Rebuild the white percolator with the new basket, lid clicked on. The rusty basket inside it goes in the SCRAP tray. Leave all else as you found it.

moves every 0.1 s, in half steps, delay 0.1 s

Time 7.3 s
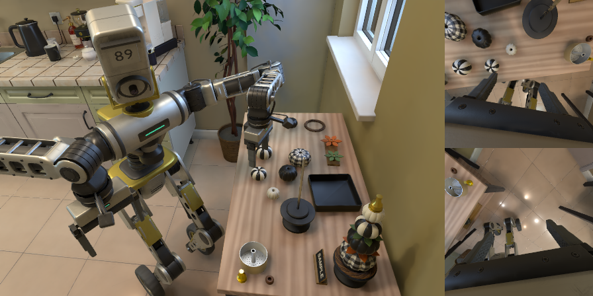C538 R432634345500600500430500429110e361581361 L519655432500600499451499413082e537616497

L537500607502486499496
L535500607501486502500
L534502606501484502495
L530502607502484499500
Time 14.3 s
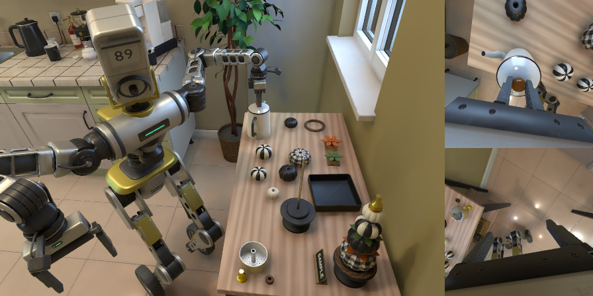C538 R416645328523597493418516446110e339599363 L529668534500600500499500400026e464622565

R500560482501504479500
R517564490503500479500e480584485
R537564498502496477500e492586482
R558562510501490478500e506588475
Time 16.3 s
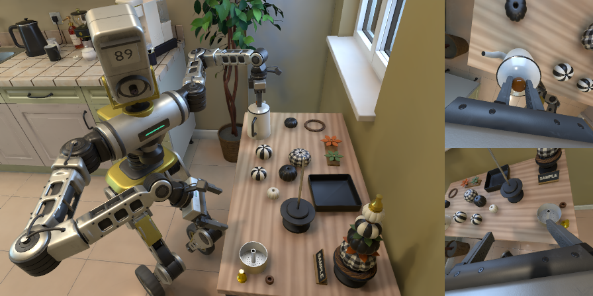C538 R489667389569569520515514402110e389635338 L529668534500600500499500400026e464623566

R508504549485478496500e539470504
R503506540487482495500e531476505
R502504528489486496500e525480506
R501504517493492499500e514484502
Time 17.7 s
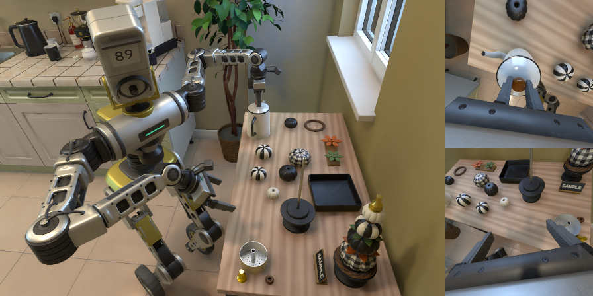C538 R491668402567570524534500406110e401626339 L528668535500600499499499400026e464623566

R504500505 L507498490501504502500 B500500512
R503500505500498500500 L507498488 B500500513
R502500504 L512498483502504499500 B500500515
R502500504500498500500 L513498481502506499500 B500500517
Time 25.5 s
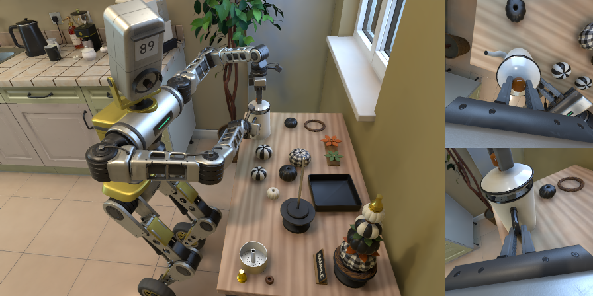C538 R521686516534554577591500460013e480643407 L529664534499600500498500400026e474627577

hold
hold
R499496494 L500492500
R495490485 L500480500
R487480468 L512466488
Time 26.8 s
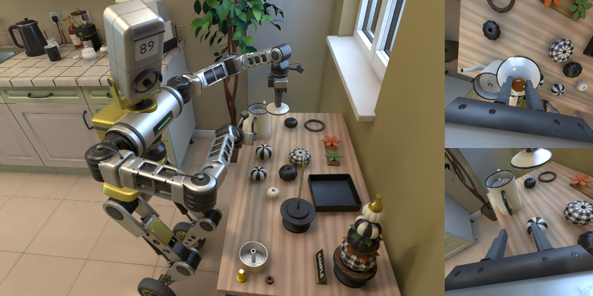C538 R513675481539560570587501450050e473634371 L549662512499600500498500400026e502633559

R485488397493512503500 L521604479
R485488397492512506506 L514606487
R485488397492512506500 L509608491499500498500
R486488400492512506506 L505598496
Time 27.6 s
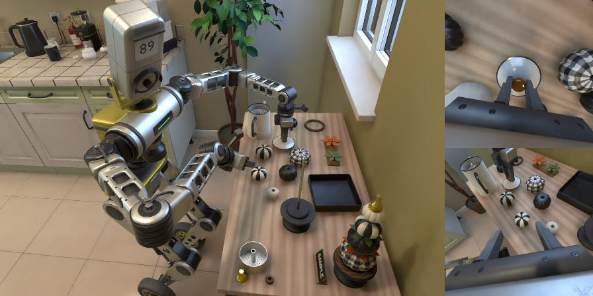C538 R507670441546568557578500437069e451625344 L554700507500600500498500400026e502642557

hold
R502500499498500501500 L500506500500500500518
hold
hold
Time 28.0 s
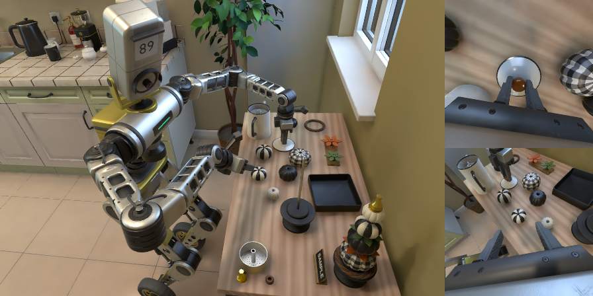C538 R506670439546569556577500436069e450624344 L554701507500600500498500400043e502643557

hold
hold
hold
R496500486499504503503 L500484500
R492500468496510506509 L500466500
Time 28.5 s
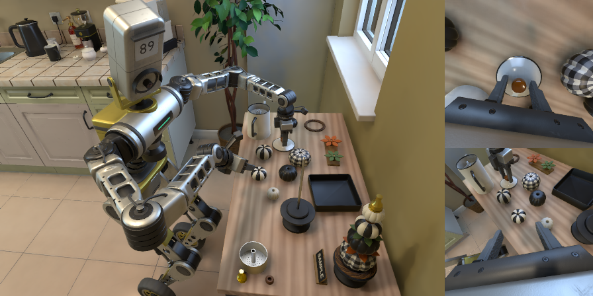C538 R506670439546569555577500436069e450624344 L554702507500600500498500400044e502643557

R485500441493516510500 L498438501
R478500420493522514506 L495416504
R473500404491528518500 L492400511
R472500398489530519507e427478468 L483396519500500500497
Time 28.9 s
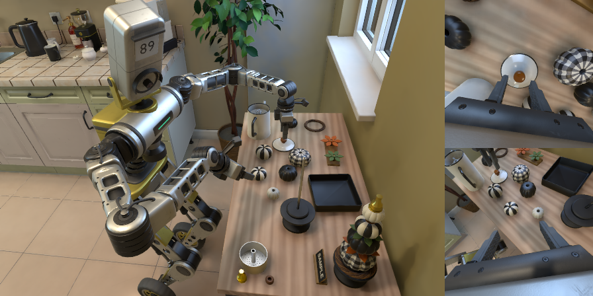C538 R503670425547576546567503426084e438622337 L553687508500600500498500400044e502638559

R471500396489530519500 L469404532
R471500395490532520506 L456420547501500502500
R471500395490532520500 L443448562
R471500395489530519506 L432476572
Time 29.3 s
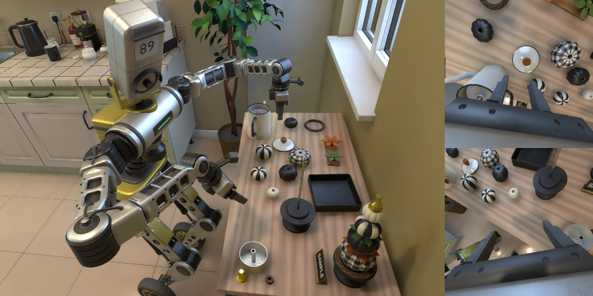C538 R496670402544585529548505412097e422620332 L546668516500600500498500400041e494632566

R471498395489530519500 L429498575
R471498395489530519506 L435508568
R470498399489530519500e454500497 L453510551
R473500409489528519500e464494499 L471508531
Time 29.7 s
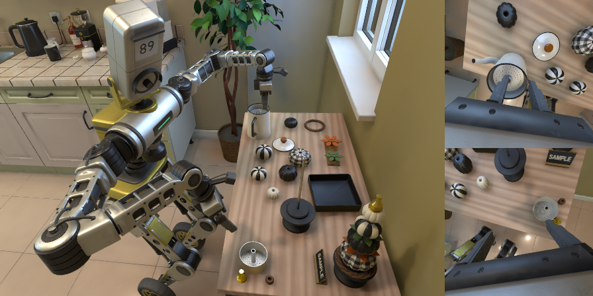C538 R490670382538591515529504404109e412621330 L533667530500600500499500400041e479628575

R481500432493520512500 L487504515
R489500459495512509500
R495500480
hold
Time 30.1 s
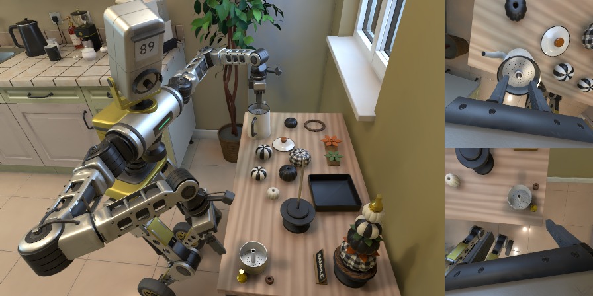C538 R485669367530595505514501401109e406621330 L529668534500600500498500400041e473626578

hold
hold
L500510500500500500496
L500522500500500500489
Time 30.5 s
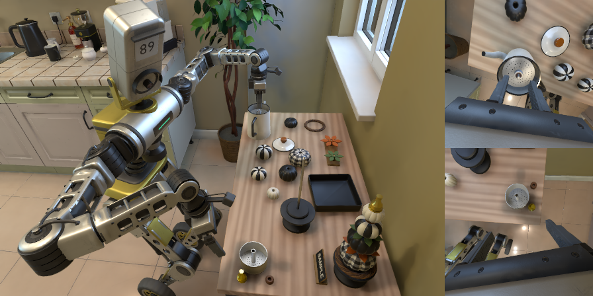C538 R485669367529596504513500401109e406621330 L529668534500600500498500400040e473626578

L500536500
L500546500
L500540500
L500526500
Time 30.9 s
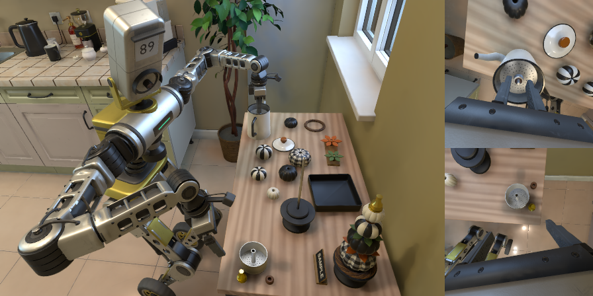C538 R485669367529596504513500401109e406621330 L529677534500600500498500400030e472626578

L500512500
hold
hold
L500500500500500500486
hold
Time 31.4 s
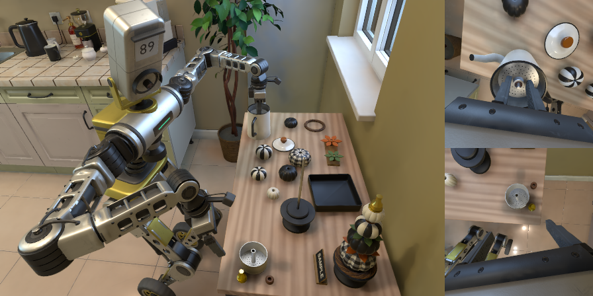C538 R485669367529596504513500401109e406621330 L529678534500600500498500400030e472626578

hold
hold
L500500500500500500494
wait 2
L500490500
L500480500
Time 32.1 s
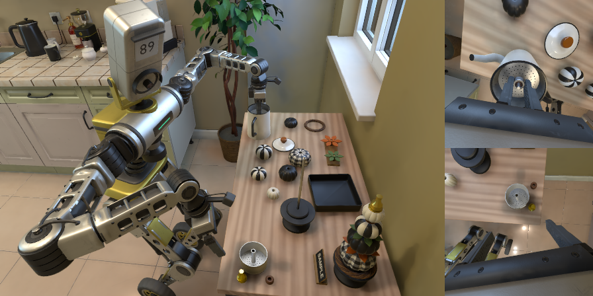C538 R485669367529596504513500401109e406621330 L529678534500600500498500400021e472626578

L500464500
L500452500
L500458500
L500472500
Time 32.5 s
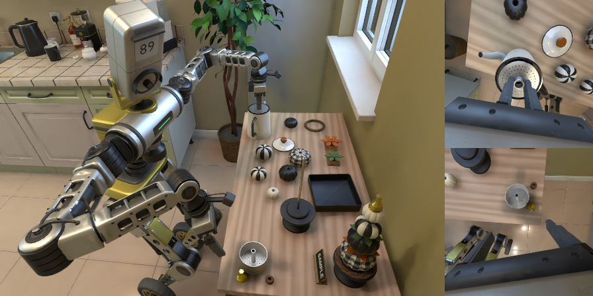C538 R485669367529596504513500401109e406621330 L529669534500600500498500400021e472626578

L500486500
hold
hold
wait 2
L514498496
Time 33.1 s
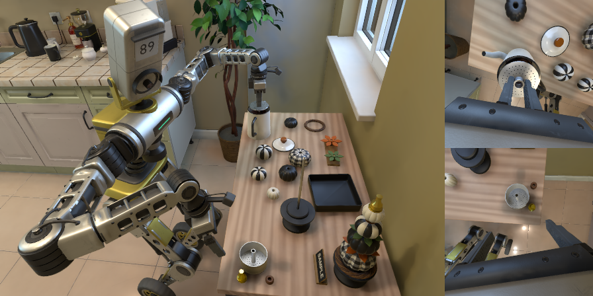C538 R485669367529596504513500401109e406621330 L529667534500600500498500400021e473626578

L529496491
L556494483
L577492475e577522466
L593496467e586520453
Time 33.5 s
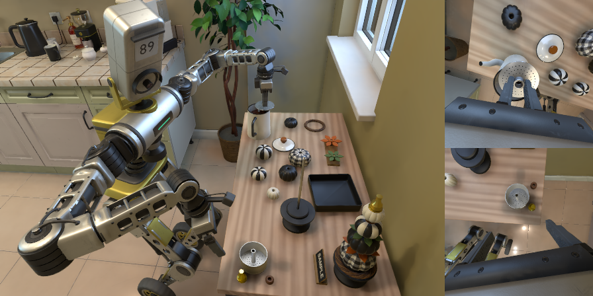C538 R485669367529596504513500401109e406620330 L540666531499600500498500400021e484630573

R500500500 L599504467e585516445
L602514468
L600524469
L594540469
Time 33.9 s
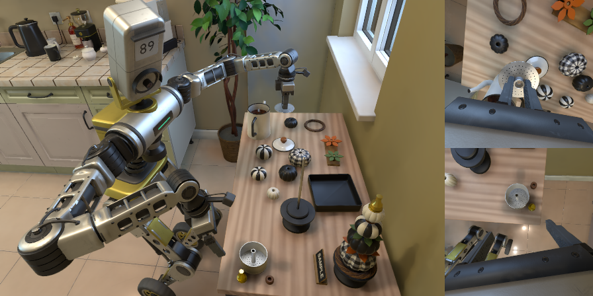C538 R485669367529596504513500401109e406620330 L558668524499600500498500400021e498632563

L587556473
L573574477
L558588482
L541598489
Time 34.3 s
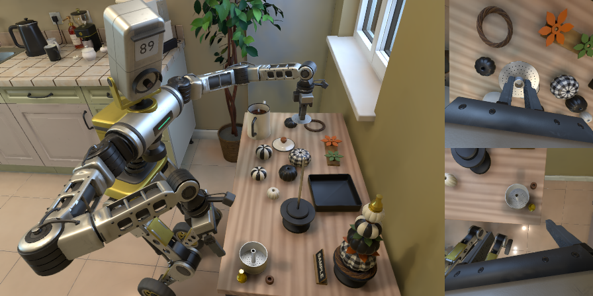C538 R485669367529596504513500401109e406620330 L575681518499600500498500400021e510636548

L528600494
L516590497
L506574499
L503548501
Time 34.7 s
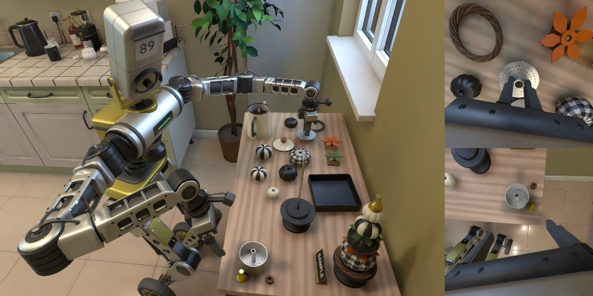C538 R485669367529596504513500401109e406620330 L581703517499600500498500400021e513645541

L501526502
L500510500
L500504500500500500514
hold
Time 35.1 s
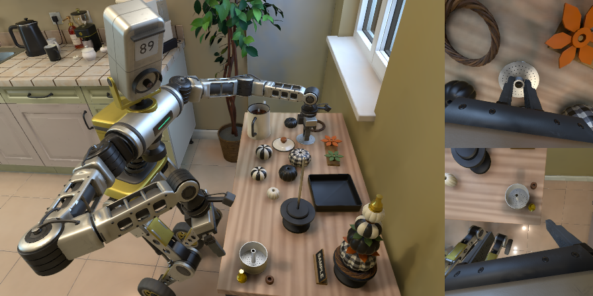C538 R485669367529596504513500401109e406620330 L581706517500600500498500400033e513647540

hold
hold
L500498500
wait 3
L500488500
L500474500e501482506
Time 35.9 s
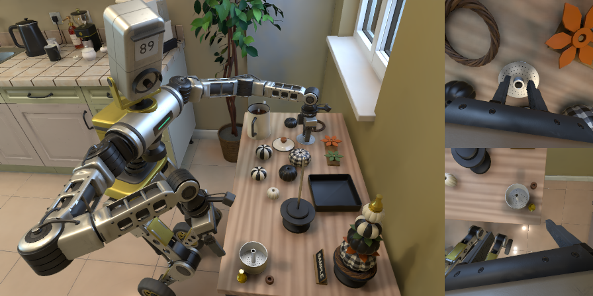C538 R485669367529596504513500401109e406620330 L581706517500600500498500400035e513646540

L496448502
L488428503
L475416507
L461414512
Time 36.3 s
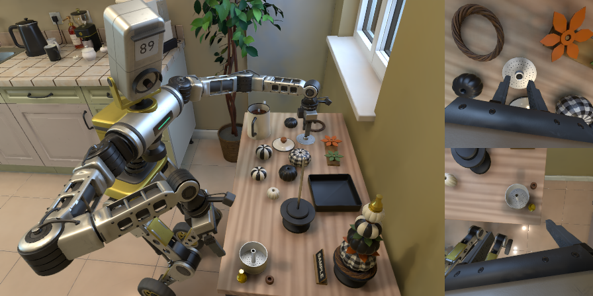C538 R485669367529596504513500401109e406620330 L579694517500600500498500400035e512640545

L447422518
L433430522500500500497
L423442525
L415450526
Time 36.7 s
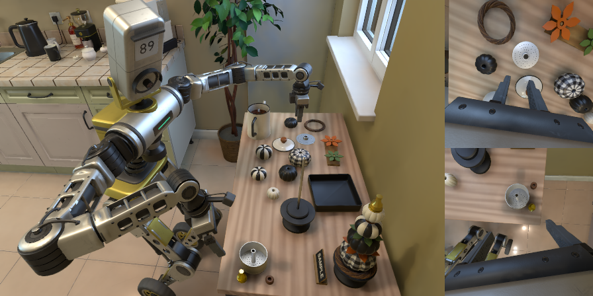C538 R485669367529596504513500401109e406620330 L567677522501600500498500400032e503636557

L412460528
L408466530
L406472531
L408478530
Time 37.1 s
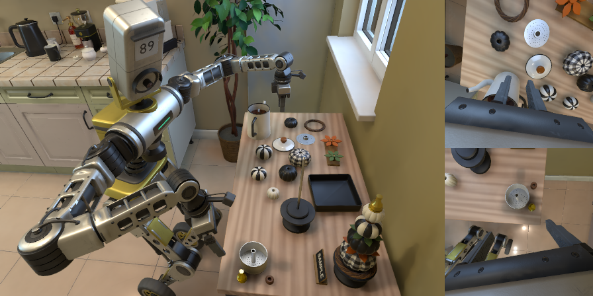C538 R485669367529596504513500401109e406620330 L548669528501600501498501400032e488631570

L415488526
L427498523
L450508517
L473514508
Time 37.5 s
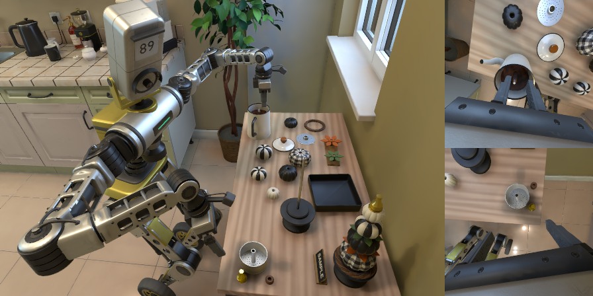C538 R485669367529596504513500401109e406620330 L532666533501600501498501400032e476627576

hold
L498504501
hold
hold
hold
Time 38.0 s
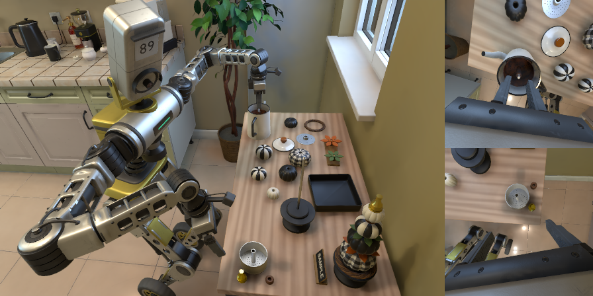C538 R485669367529596504513500401109e406620330 L529668534500600500498500400032e472625578

L500512500500500500497
L500528500500500500494
L500548500
L500560500
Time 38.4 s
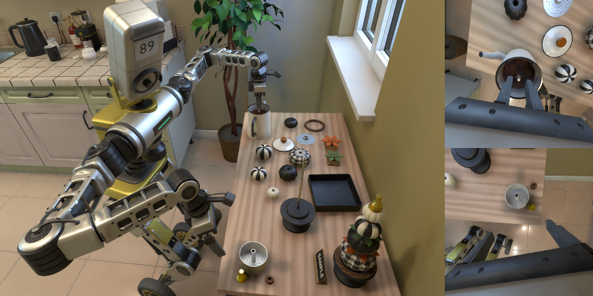C538 R485669367529596504513500401109e406620330 L529674534500600500498500400026e472625578

L501550502
L501532502
L500514500
L500504500
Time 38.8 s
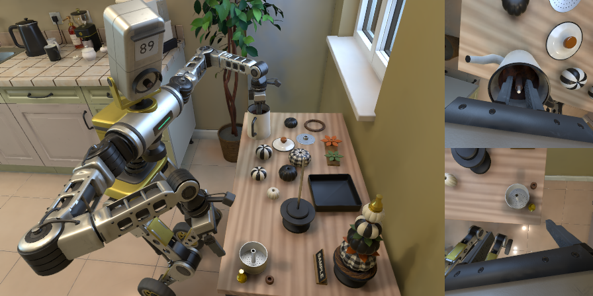C538 R485669367529596504513500401109e406620330 L529682534500600500498500400026e471625578

hold
L500500500500500500474
hold
hold
hold
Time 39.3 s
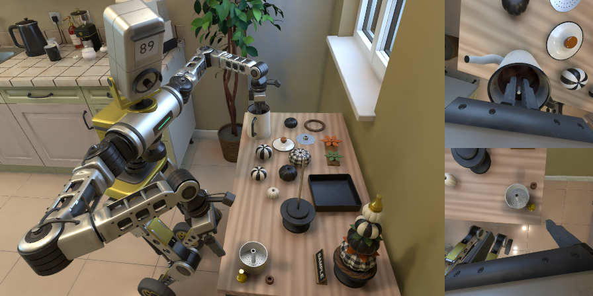C538 R485669367529596504513500401109e406620330 L529682534500600500498500400012e471625578

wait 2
L500490500
L500476500e501508502
L500452500
L500434500
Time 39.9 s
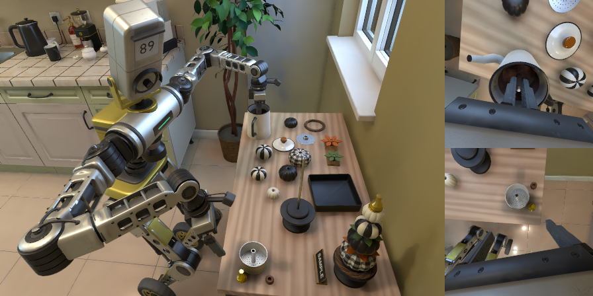C538 R485669367529596504513500401109e406620330 L529678534500600500498500400012e471626578

L500426500
L500428500
L500444500
L500464500
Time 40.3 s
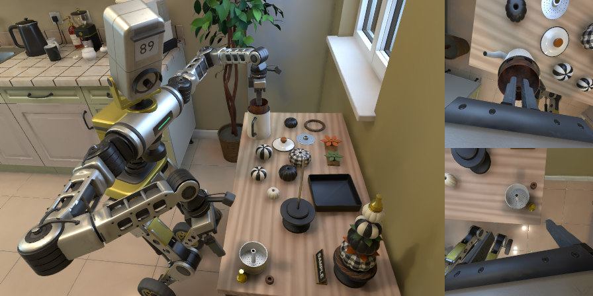C538 R485669367529596504513500401109e406620330 L529664534500600500498500400012e473626578

L500482500
hold
hold
hold
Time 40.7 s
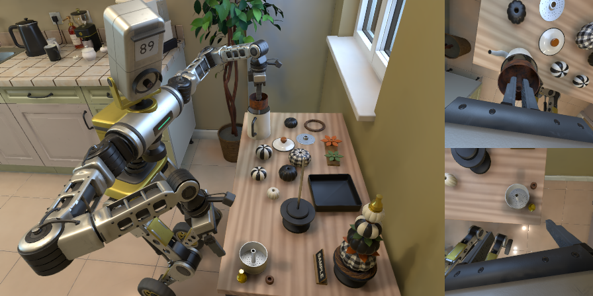C538 R485669367529596504513500401109e406620330 L529659534500600500498500400012e475626577

hold
B500500496
B500500485
B500500469
R499500498 L501500497 B500500453
R496500497 B500500441
